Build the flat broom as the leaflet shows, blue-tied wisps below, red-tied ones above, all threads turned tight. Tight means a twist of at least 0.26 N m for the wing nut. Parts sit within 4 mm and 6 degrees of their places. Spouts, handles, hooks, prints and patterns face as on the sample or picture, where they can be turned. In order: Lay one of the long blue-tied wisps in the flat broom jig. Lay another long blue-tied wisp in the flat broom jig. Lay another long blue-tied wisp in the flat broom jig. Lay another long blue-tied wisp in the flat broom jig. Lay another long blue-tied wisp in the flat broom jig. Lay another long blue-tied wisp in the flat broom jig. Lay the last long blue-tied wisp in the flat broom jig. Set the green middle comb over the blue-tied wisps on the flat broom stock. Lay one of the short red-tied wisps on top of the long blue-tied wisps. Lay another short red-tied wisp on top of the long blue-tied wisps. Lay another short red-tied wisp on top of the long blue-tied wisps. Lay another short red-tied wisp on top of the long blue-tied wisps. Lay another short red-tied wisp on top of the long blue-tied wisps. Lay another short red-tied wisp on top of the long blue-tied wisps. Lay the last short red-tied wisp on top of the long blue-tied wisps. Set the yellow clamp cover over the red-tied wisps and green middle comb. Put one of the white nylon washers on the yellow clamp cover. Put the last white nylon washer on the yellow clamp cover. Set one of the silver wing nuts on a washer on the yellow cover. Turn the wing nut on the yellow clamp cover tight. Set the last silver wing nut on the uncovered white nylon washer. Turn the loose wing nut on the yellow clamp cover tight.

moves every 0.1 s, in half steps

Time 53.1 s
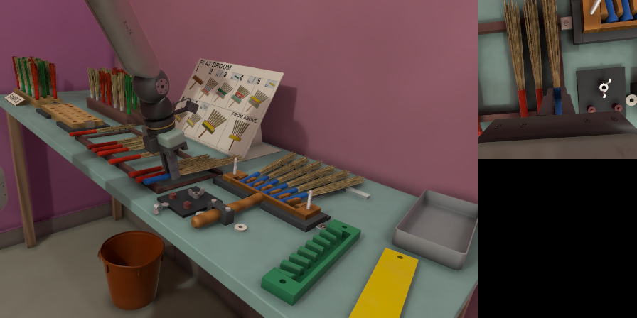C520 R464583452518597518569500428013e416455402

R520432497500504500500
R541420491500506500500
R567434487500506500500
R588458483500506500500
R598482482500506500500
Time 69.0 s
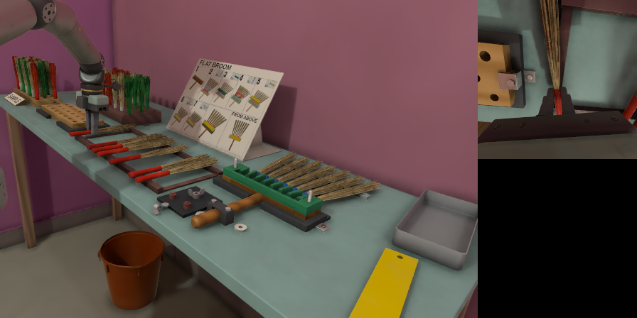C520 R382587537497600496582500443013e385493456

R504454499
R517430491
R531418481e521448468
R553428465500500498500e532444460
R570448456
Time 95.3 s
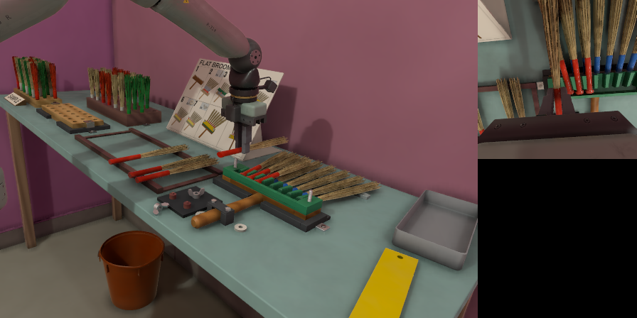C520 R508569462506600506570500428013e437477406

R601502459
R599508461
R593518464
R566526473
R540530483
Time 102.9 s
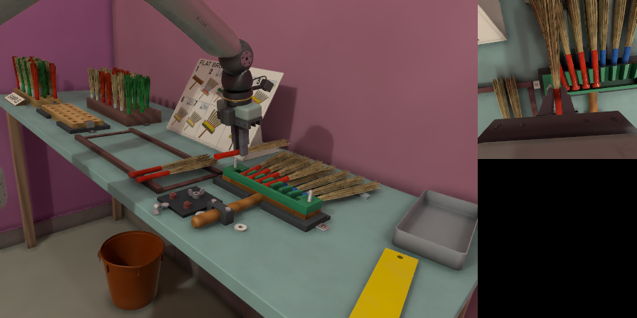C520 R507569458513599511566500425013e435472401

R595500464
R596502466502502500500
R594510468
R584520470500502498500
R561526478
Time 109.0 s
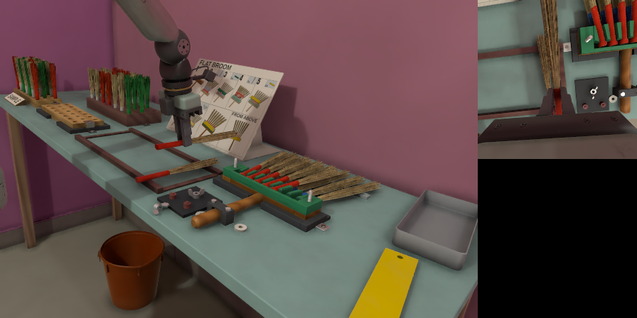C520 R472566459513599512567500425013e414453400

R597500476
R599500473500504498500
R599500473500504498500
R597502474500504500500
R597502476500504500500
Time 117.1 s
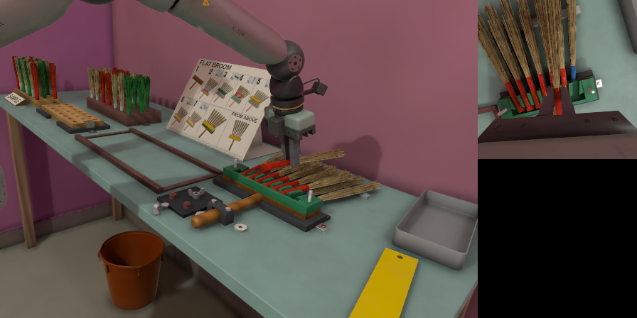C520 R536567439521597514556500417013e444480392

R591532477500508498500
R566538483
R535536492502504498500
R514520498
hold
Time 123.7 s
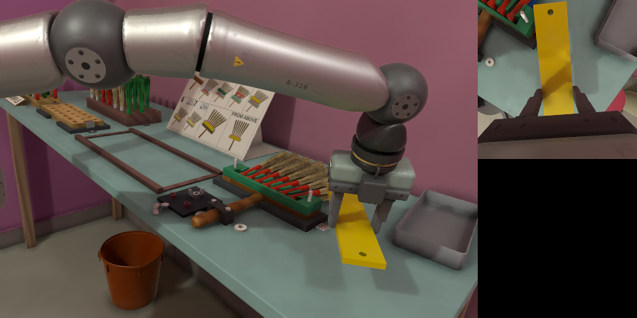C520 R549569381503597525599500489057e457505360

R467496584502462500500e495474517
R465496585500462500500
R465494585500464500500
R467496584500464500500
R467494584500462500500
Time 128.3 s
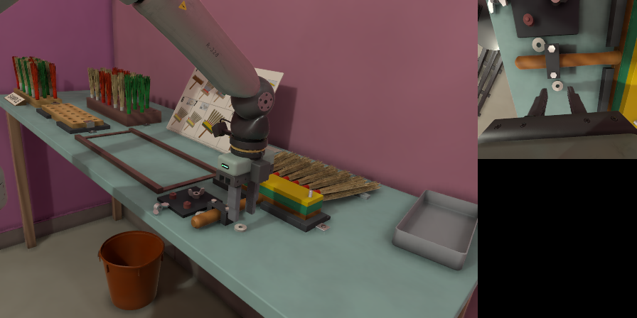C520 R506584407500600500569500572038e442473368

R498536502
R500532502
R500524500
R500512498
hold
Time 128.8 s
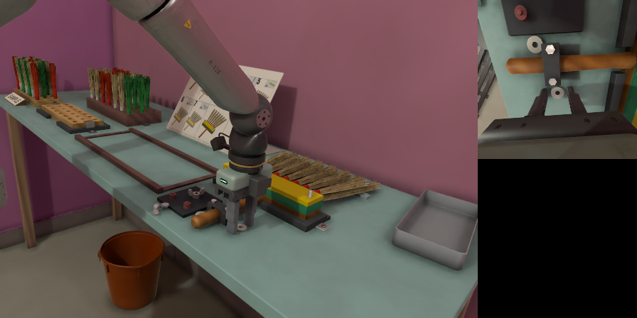C520 R505591407500600500569500572038e445476369

hold
R500500500500500500462
hold
hold
hold
R500496500
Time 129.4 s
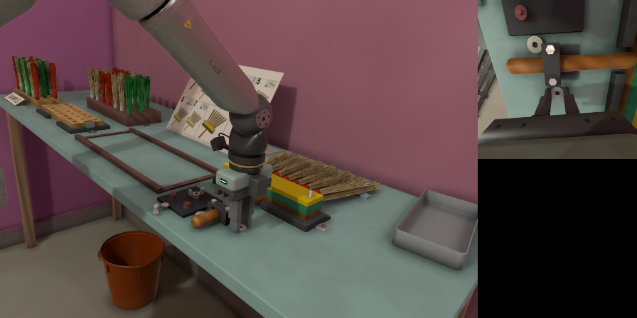C520 R505590407500600500569500572022e445476369

R500478500
R504456501
R515434506
R530422511
R550428520
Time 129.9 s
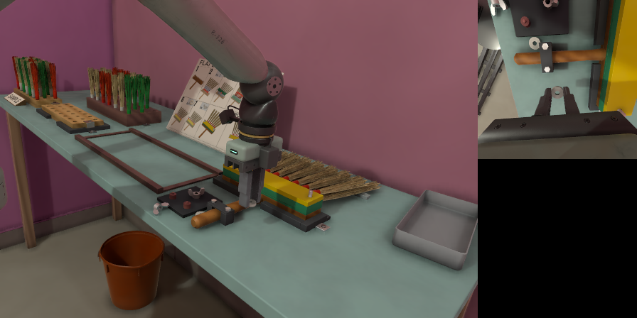C520 R510574408500600500569500572022e442472368

R570444529
R585466535
R589484536
R586494532
R580498531
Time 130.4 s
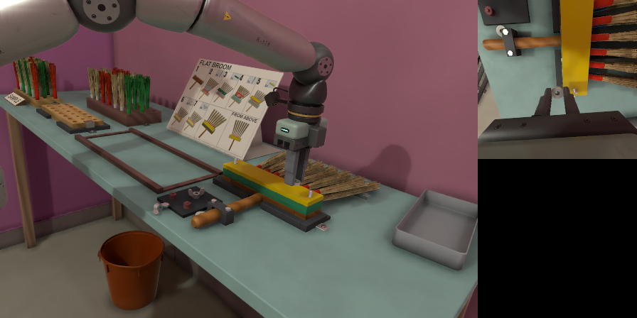C520 R533568418499600500569501572022e452489379

R563506524
R545516517
R526512508
hold
hold
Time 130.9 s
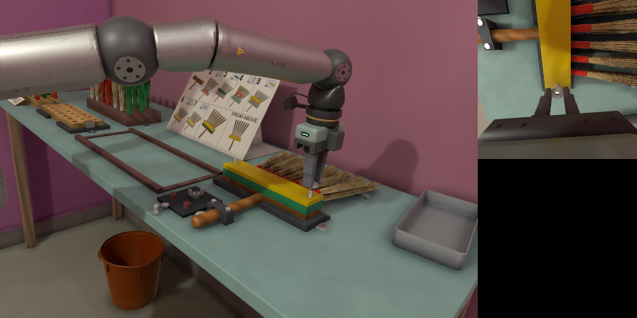C520 R541570421500600500569500572022e457508390

hold
R500510502
R500518502
R500520502
R500516500
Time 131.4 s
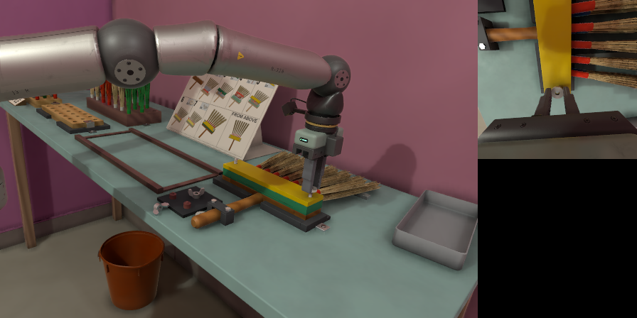C520 R541573421500600500569500572022e457509390

R500518500
R500520500500500500516
hold
R500504500
hold
R500496500
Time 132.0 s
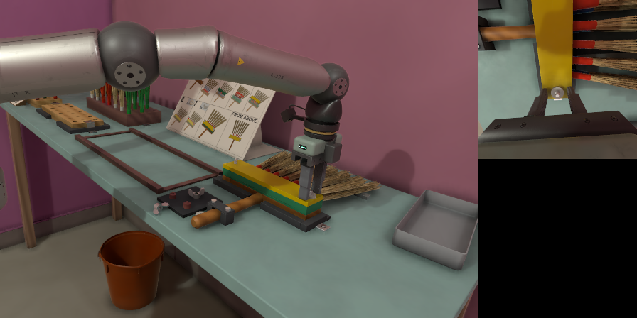C520 R541576421500600500569500572038e457510389

R498476500502500500500
R492460501504500501532
R470464503512498502500
R448476505519498503500
R434480503523498504500
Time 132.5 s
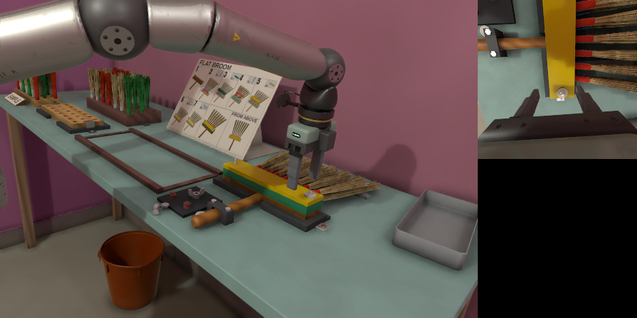C520 R535569422499600508569495572070e454496381

R418496507527498506500
R402508508532498507500
R392512508534498507500
R392514508534498507500
R394514507534496507500
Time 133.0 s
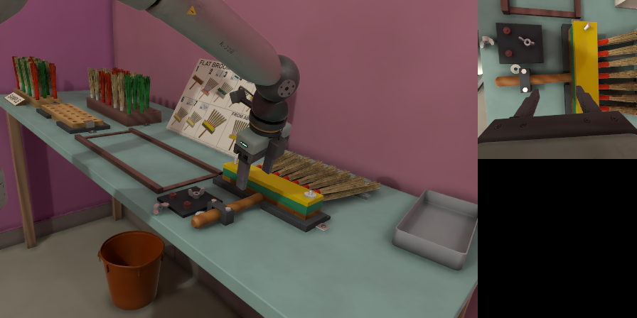C520 R508571424493593536568478570070e444477357

R402516508532496507500
R426518506525498506500
R452518506517498505500
R478512504509498505500
R494504501
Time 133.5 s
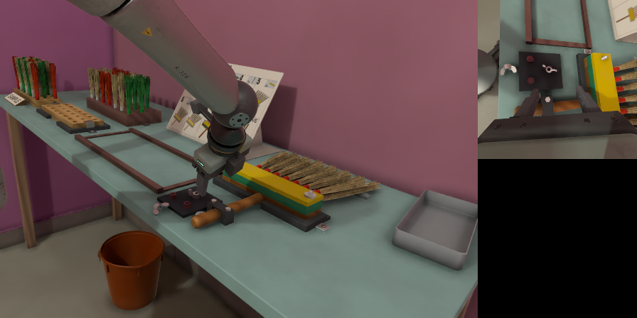C520 R491575425488584553568468566070e441477343

hold
hold
R502522500
R500540500
R500540500
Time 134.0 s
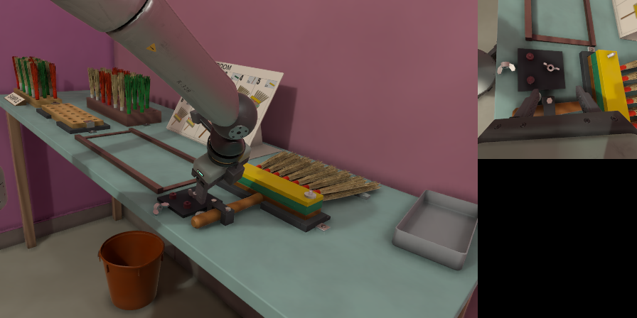C520 R491580425488584554568468566070e443480343

R500532500
R500526500
R500520498
R493510493
R488504488
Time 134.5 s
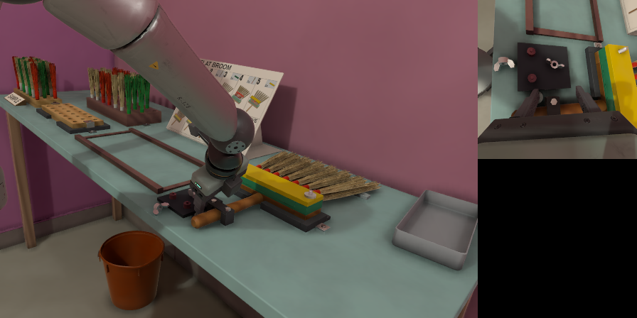C520 R490585424488584554568468566070e445483342

R485502484
R485502484
R485502484
R486500486
R490482489
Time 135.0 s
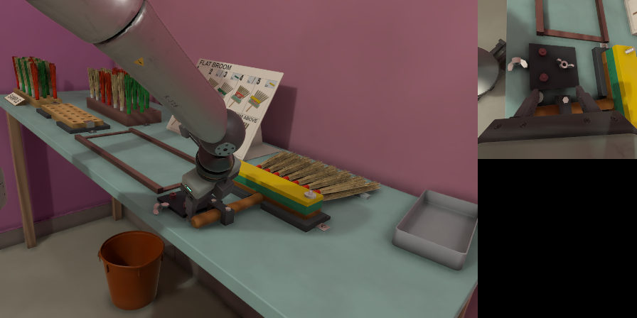C520 R486585420487584553568468566070e442481339

R495464495498500498500
R495470493485502496500
R492484489473502494468
R492490487468502493500
R489492484466504493500
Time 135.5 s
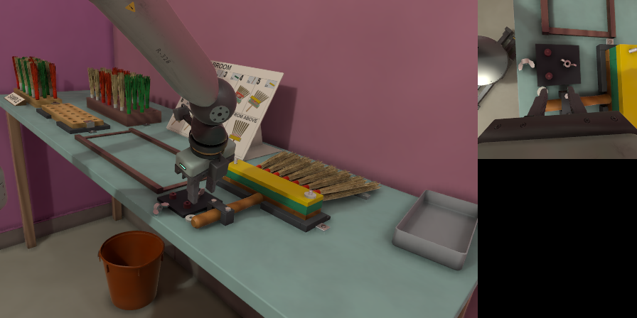C520 R484579418493593536568478570038e436469349

R489496484464504494500
R489500484464502494500
R489504484466502493500
R489506484469502495500
R490506487475502496500
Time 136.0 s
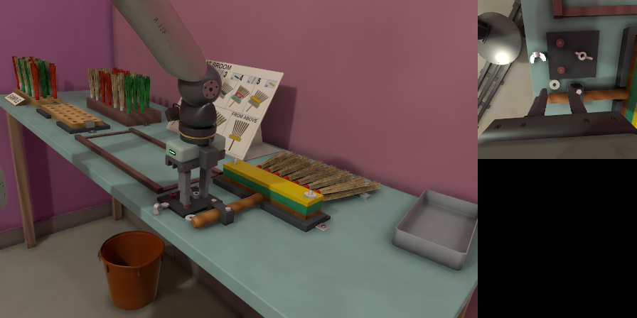C520 R481580413499600506569497572038e430459368

R494504491483502497500
hold
R500502500498500500500
hold
R500500500
R500502500
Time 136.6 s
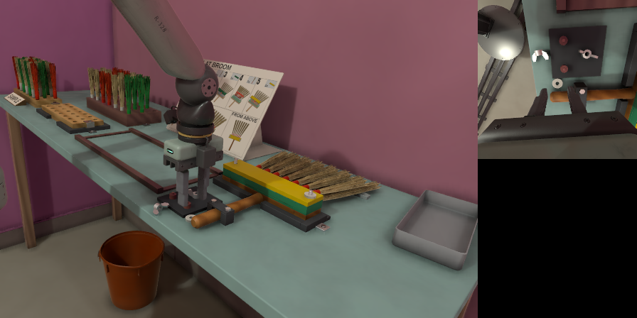C520 R480580412500600500569500572038e429458372

R498508500500506500500
R498518502500512500500
R498532502500512500500
R500542502500508500500
R500538500
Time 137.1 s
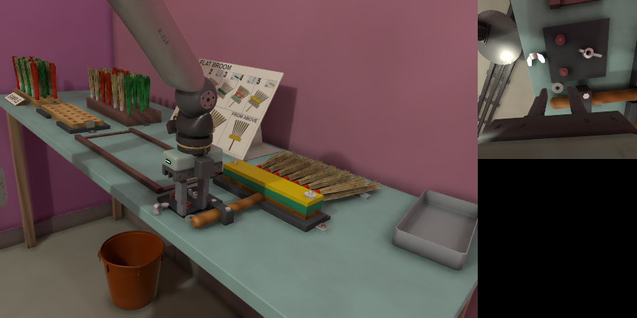C520 R480587413500600500575500566038e432461374

R498528500
R500514500
hold
hold
R500500500500500500462
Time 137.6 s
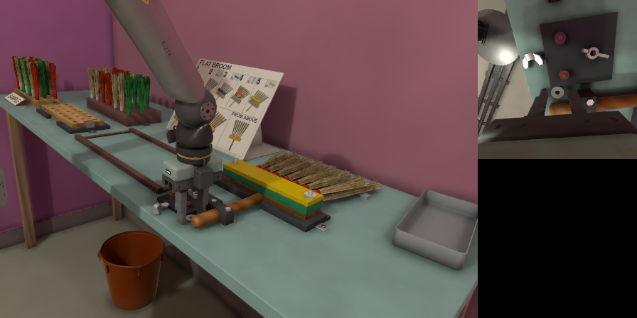C520 R480590413500600500575500566038e434463375

hold
hold
hold
R500496500
R500476500
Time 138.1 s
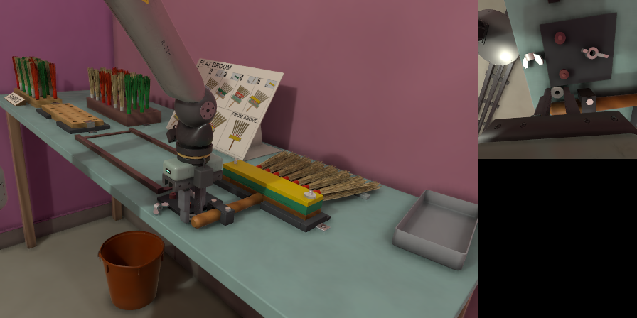C520 R480590413500600500575500566023e434463375

R500454502
R507430517500490500500
R516418536500480500500
R526430559498476500500
R533450578500472500500
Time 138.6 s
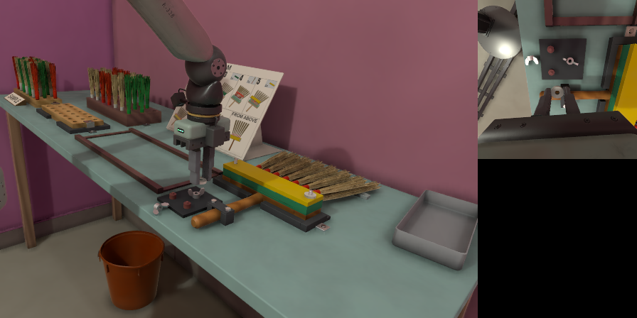C520 R484571423500600500564500577023e429458375

R539472591500472500500
R540486595500476500500
R542494596500476500500
R542496594500476500500
R542498594502478498500
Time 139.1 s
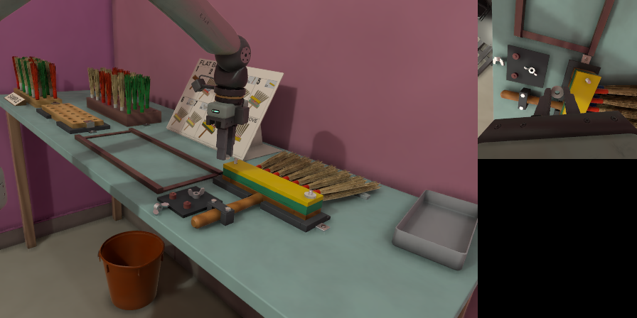C520 R496568449499600500544501590023e438470388

R539502589502478498500
R530508568500482500500
R519516543500488500500
R509512519
hold
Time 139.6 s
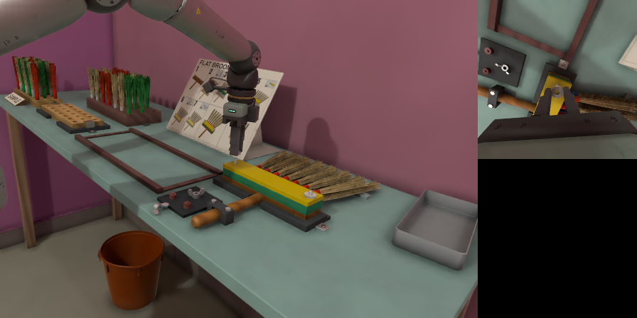C520 R501570462500600500533500595023e444483399

hold
R500508500
R500518502
R500520502
R500516500
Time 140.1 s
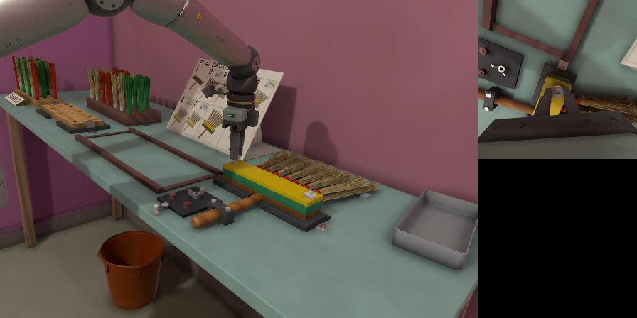C520 R502573463500600500533500594023e444484400

R498518500
R500520500500498500515
R500514500
hold
hold
R500496500
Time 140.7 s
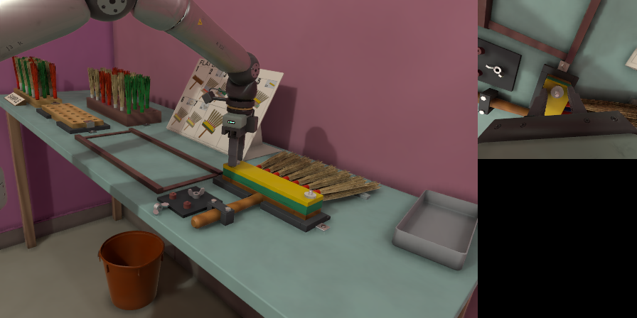C520 R501576463500600500532500595038e445486400

R498478498
R495460493500498500491
R477460469500486500500
R456472444500474500500
R446492428500468500500
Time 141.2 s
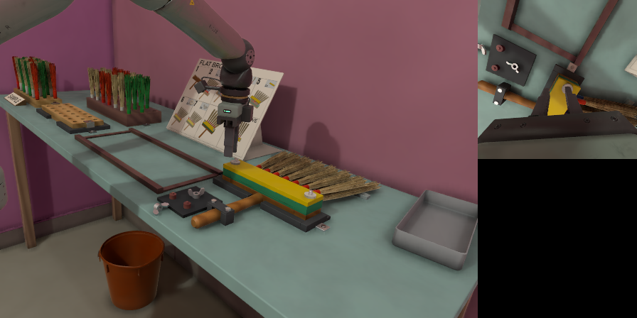C520 R496569456500600500522500598029e441476393

R441514425500468500500
R441526427500470500500
R446526432500472502500
R459524448500478502500
R476522465500486500500
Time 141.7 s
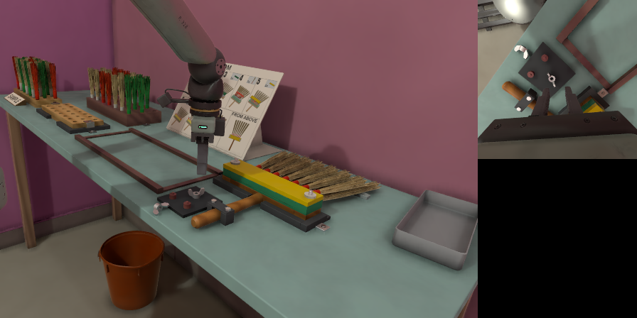C520 R482574437500600500495500600029e435465378

R488512486
R497504496500498502500
R500500500
hold
R500502500
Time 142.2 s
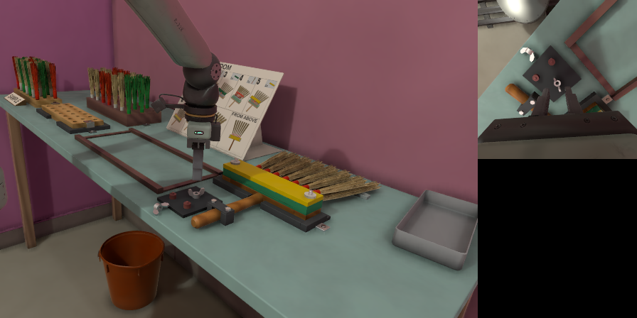C520 R480576435500600500491500600029e435464376

R500518500
R500534500
R500542500
R500544498
R500538498
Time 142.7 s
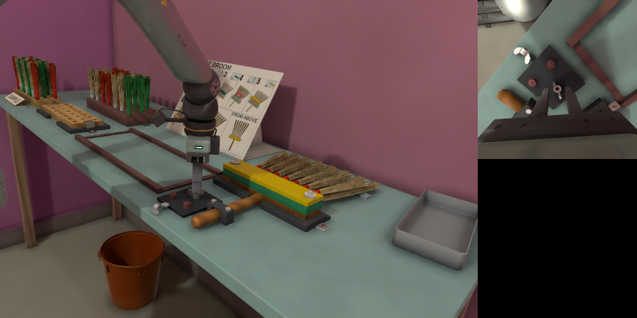C520 R480585435499600500492500600029e439469378

R500526500
R500514500
R500504500
hold
R500498500500500498471
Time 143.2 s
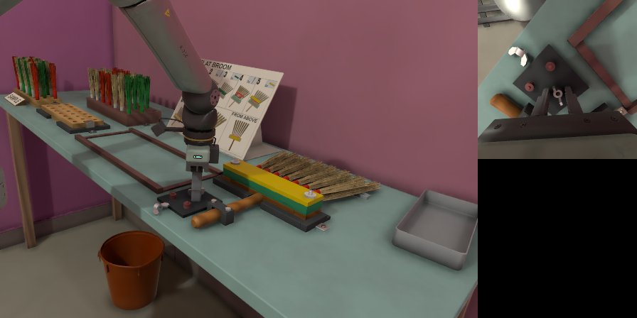C520 R480588435500600500491500600029e440471379

hold
hold
hold
R500496500
R500478500
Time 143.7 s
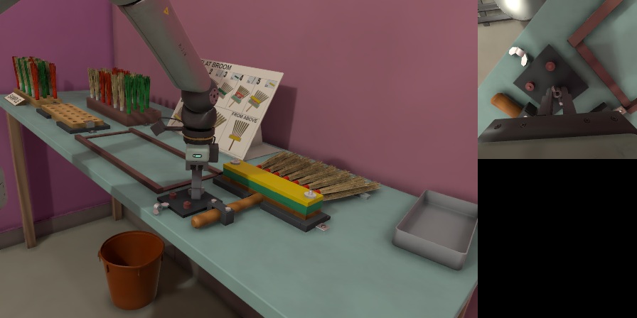C520 R480587435500600500491500600015e440470379

R504458499500502500500
R518436497500512502500
R537424492500522502500
R561436486500530500500
R578456483498532500500
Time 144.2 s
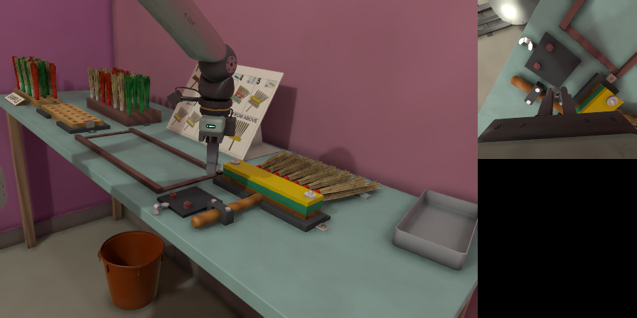C520 R491570432500600500510500599015e436465376

R592478479498530500500
R596492478500528500500
R598496478500528500500
R598496478500528498500
R596496478500528498500
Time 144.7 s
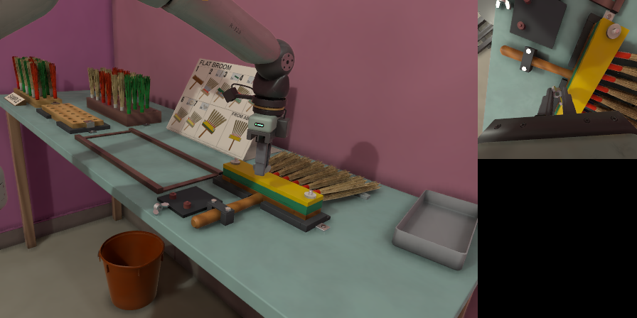C520 R518568426499600500537500593015e446478378

R596496478500526498500
R594498480500526498500
R588500479500526498500
R568508485500520498500
R545516491500514498500
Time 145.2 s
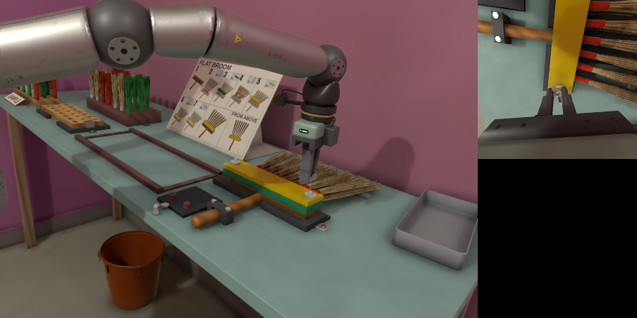C520 R540569421500600500557500582015e455502387

R524510496500508498500
hold
hold
R500500500
hold
R498508500
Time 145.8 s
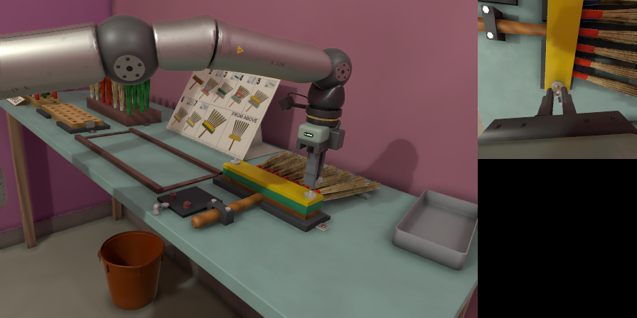C520 R542570421500600500559500581015e457508390

R498516500
R500516500
R500514500
R500510500
R500510500
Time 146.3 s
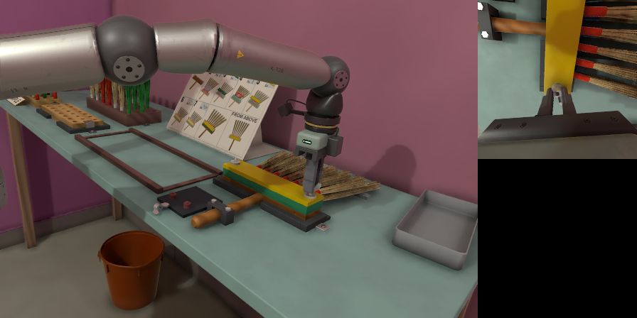C520 R541573421500600500559500581015e457508389

hold
hold
R498502500500542502500
R498502500500584502500
R498502500500596500500
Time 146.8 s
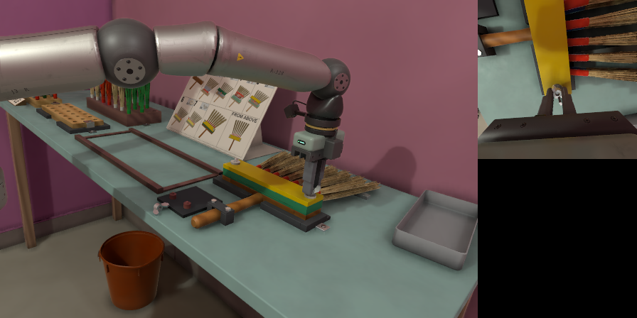C520 R542574421500600500581500559015e457509390

R498502500500596500500
R498502500500596500500
R498502500500598500500
R498502500500598500500
R498502500500598500500
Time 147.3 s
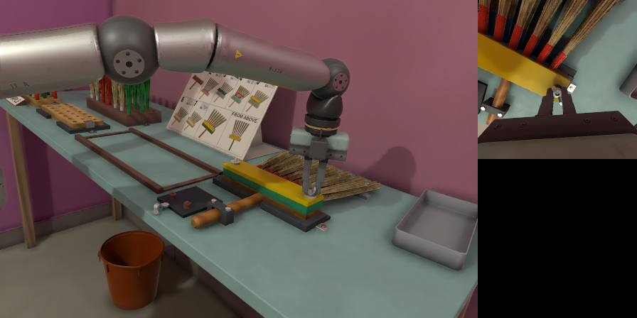C520 R542574421500600500595500470015e456508391

R498502500500596500500
R498502500500596500500
R498502500500598500500
R498502500500598500500
R498502500500596500500
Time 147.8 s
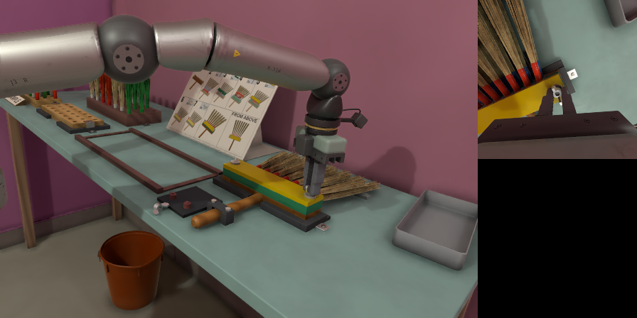C520 R542574421500600500532500405015e456508393

R498502500500596500500
R498502500500598500500
R498502500500598500500
R498502502500596500500
R498502502500596500500
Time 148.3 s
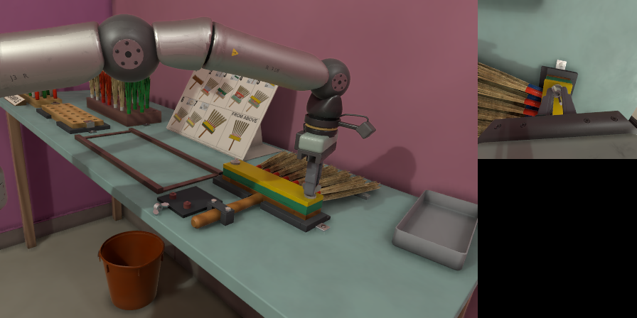C520 R542574421500600500442500418015e455508395

R498502502500598500500
R498502502502592500500
R498500502502556500500
R498500502500518500500
hold
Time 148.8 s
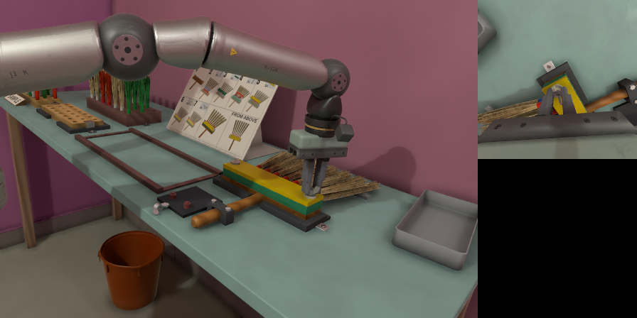C520 R542574421500600500405500468015e455507396

hold
R498500502500498500532
hold
R500500500
hold
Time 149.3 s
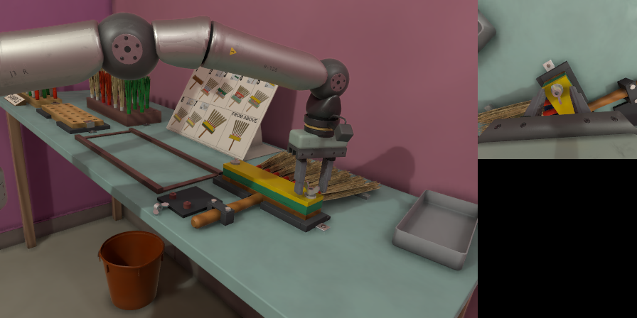C520 R541574421500600500405500467047e455507396

R500500498500494500500
R500500500500458500500
R502500500500418500500
R502500500500402500500
R500500500500400502500
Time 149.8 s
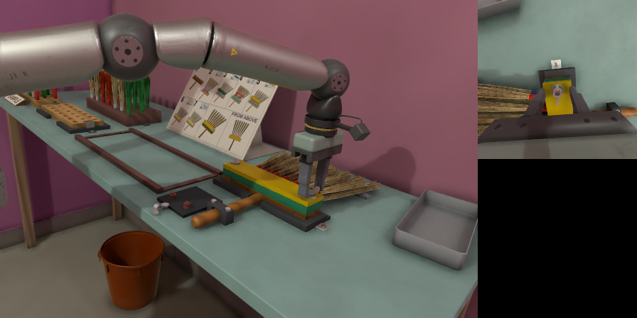C520 R542574421500600500434500425047e455507395

R498500500500400500500e506502487
R500502500500400500500
R500498500500400500500
R500500500500400500500
R500500500500400500500
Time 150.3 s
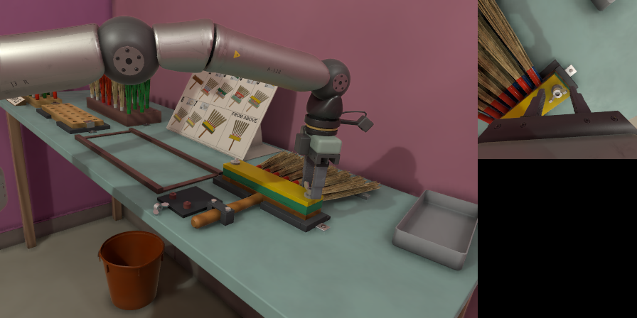C520 R542574421500600500525500403047e456508392

R500500500500400500500
R500500500500400500500
R500498498500400500500
R500500500500402500500
R500502502500402500500
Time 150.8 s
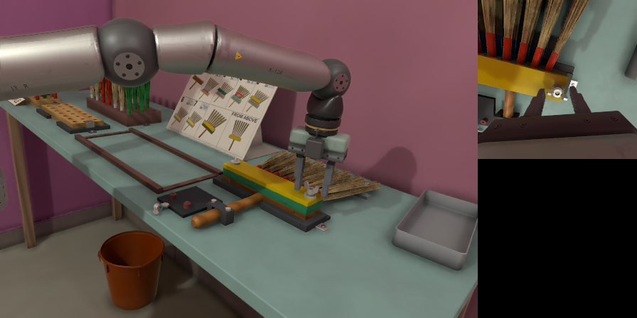C520 R541574421500600500594500465047e456509391

R500500500500400500500
R500498500500406500500
R500500500500442500500
hold
R500500500
